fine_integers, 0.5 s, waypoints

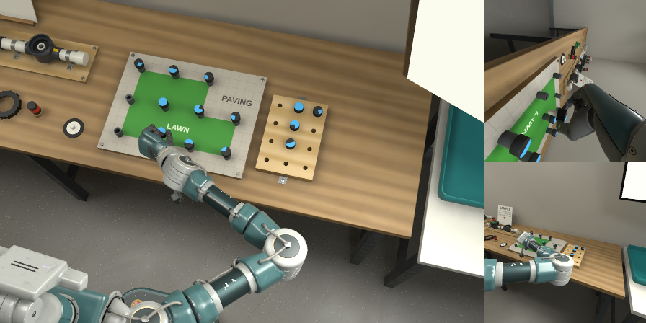R 572 10 107, 80 9 -59, -11 99 0, 12, tips 15 28 124, 15 65 125, 7 45 63, -10 43 56, -22 42 51. Base. Camera 85 -434 1489, 31 14 -94, 24 -97 -6
57171,1031,10736,-1209,22016,575,1213,1504,2774,12385,1515,6485,12504,677,4488,6307,-1044,4252,5588,-2207,4193,5055,0,0,0

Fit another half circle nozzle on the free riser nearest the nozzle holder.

57001,4585,9287,-2658,21936,1314,0,1604,4101,12020,1723,5220,12116,677,4494,6305,-1065,4273,5566,-2170,4192,5048,-11,-21,0
